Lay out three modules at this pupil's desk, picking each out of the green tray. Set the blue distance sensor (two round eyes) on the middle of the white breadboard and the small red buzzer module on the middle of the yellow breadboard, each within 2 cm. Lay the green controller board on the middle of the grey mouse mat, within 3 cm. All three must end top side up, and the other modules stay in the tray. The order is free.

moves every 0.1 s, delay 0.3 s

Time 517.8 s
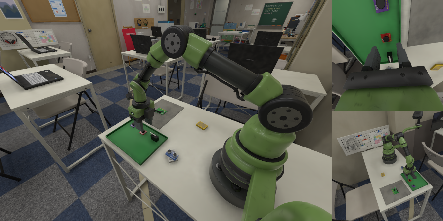C535 R476593354500600500560500580042

hold
R497505502
R494511505
R493521506
R494527505
R496525503
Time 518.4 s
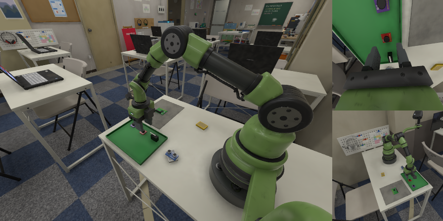C535 R476594354500600500560500580042

R498519501
R499511500
R500506500
R500503500
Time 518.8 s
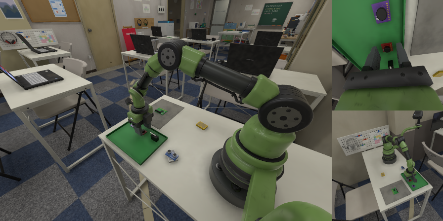C535 R474601356500600500560500580042

hold
hold
R500500500500500500460
R500500500500500500460
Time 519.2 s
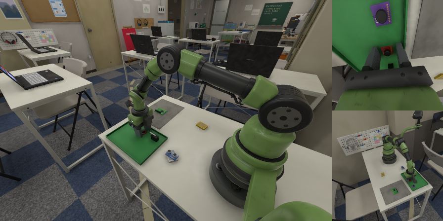C535 R474603356500600500560500580042

R500500500500500500460
hold
hold
hold
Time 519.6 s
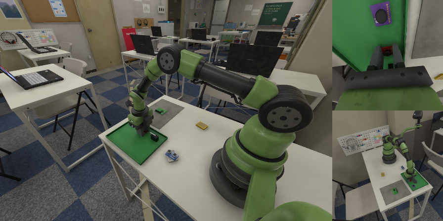C535 R474603356500600500560500580025

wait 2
R500496500
R500491500
R503481502
R508473505
R521472513
R536476521
R550485526
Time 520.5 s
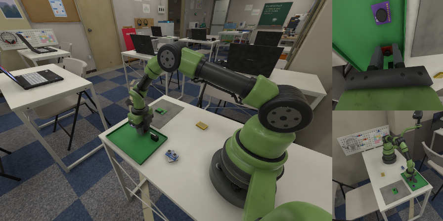C535 R474601356500600500560500580025

R559492528
R564497525
R567499522
R569500516
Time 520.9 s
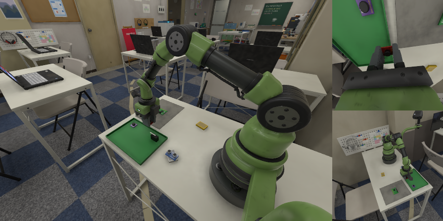C535 R483593361499600500560500580025

R570500512
R570500506
R570500501
R569500495
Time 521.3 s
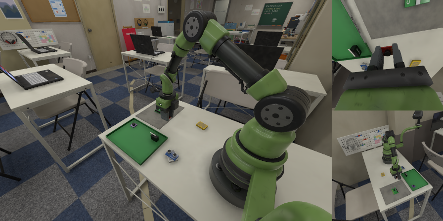C535 R506592370499600500560500580025

R566500491
R557502488
R546504487
R530508490
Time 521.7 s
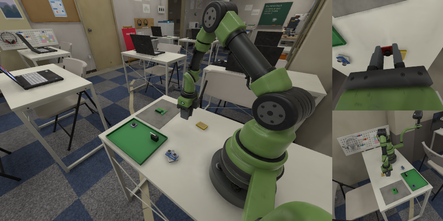C535 R526592371499600500560500580025

R517509494
R508508497
hold
hold
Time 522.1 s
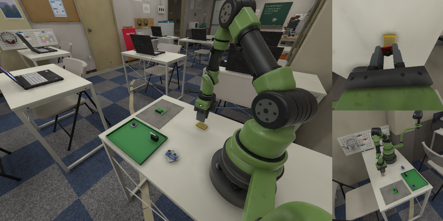C535 R542593367500600500560500580025

hold
hold
R498504501
R497508502
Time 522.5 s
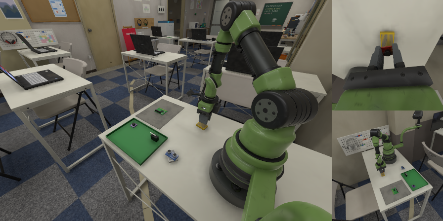C535 R544595366500600500560500580025

R496514503
R497518503
R498516502
R499512501
R500507500
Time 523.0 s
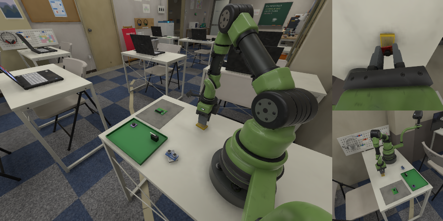C535 R543598367500600500560500580025

R500504500
hold
R500501500500500500515
hold
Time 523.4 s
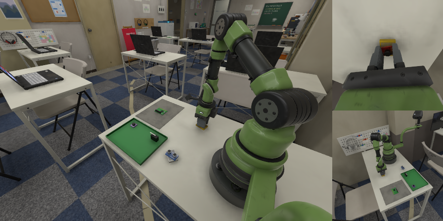C535 R543602367500600500560500580025

hold
hold
hold
hold
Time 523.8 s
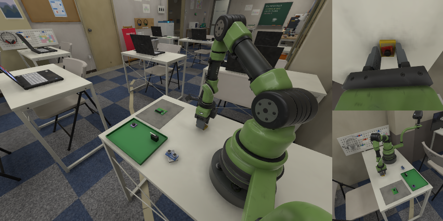C535 R543602367500600500560500580040

R500496500
R500491500
R500481500
R500471500500500500540
R500458500500500500540
R500450500500500500540
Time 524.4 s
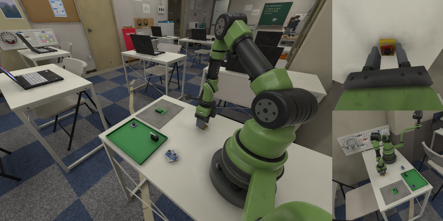C535 R543600367500600500560500580040

R500448500499500500524
R500452500
R500463500
R500474500500500500500
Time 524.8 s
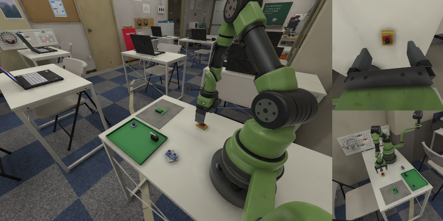C535 R543587367500600500560500580093

R500485500
R500493500
hold
hold
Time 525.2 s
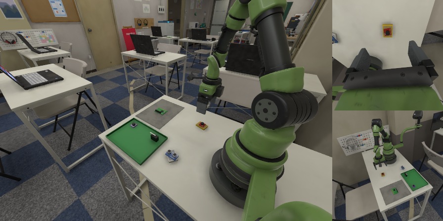C535 R543576367500600500560500580093

hold
hold
hold
hold
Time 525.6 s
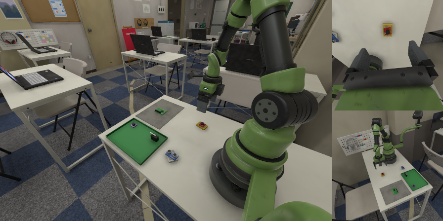C535 R543575367500600500560500580093

hold
hold
hold
hold
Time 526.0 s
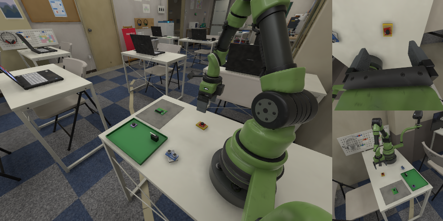C535 R543575367500600500560500580093

hold
hold
hold
hold
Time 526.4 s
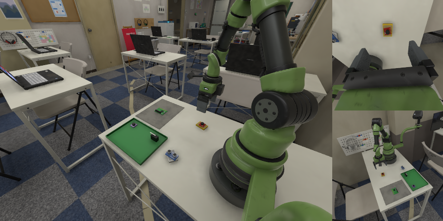C535 R543575367500600500560500580093

done
